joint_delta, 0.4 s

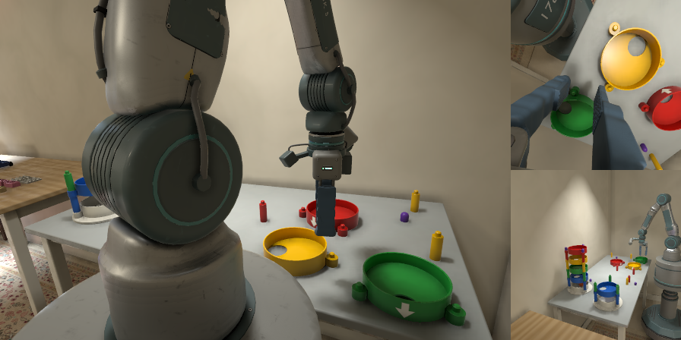R joints 19 12 143 1 25 56, 335 -114 137, 1 2 -100, 97 25 1, 42. Torso joints 94. Base. Camera -179 -224 397, 86 43 -28, 43 -90 -6

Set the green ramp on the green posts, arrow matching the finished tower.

R693566473480459429500 B500500500
